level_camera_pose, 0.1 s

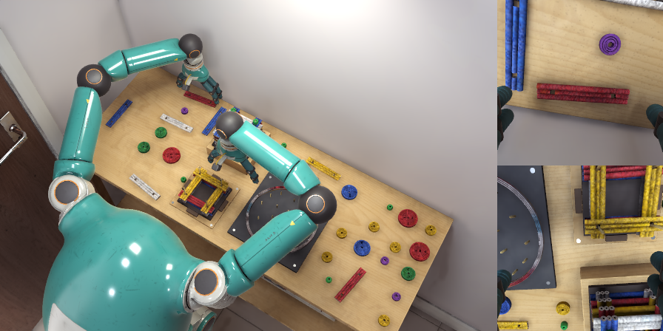R -73 1460 787, 0 100 1, -85 -1 53, 126, tips 0 -74 145, 12 73 147, -12 72 147. L -197 1547 1126, 1 100 3, -91 -1 41, 126, tips 0 72 146, 12 -71 147, -12 -71 146. Base. Camera 1612, -2 88 48, 100 2 0
R482865447500600501415499553126t500500500i500500500m500500500 L451887531501600503409499541126t500500500i500500500m500500500 B500500500

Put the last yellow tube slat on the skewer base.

R495865446501600501416500554126t500499500i500499500m500499500 L451887531501600503409499541125i500501500
